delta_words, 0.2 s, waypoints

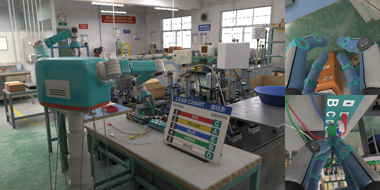R 55 464 1755, 48 79 -38, 87 -49 8, 0, tips 0 -5 124, 6 0 127, 0 8 122, -9 0 122. L -544 117 2075, 1 100 0, 88 -1 -47, 24, tips 0 19 123, 19 0 123, 0 -19 123, -19 0 123. Base. Camera 628, 0 21 98, 100 2 0

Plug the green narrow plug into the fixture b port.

R right 32 down 23 away 4 tipaway 0 open 1t500509495i485500492m500495497r506500497 L right 0 tipaway 0 close 1t500500500i500500500m500500500r500500500 B500500500
